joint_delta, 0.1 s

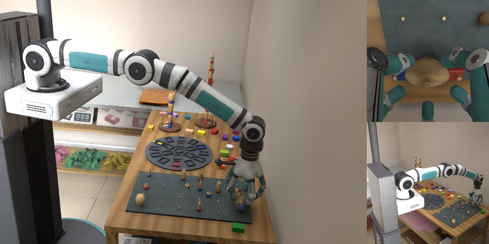R joints 0 82 36 0 63 -46, 794 2 69, 0 -1 -100, 69 72 -1, 65, tips 0 -40 146, 38 -13 146, 24 33 146, -24 33 146, -39 -13 146. Torso joints 723. Base. Camera 810 -1036 790, -21 89 -41, 96 26 6

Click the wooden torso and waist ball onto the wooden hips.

R500517483500499500501t500500500i500500500m500500500r500500500l499501500 B500500500
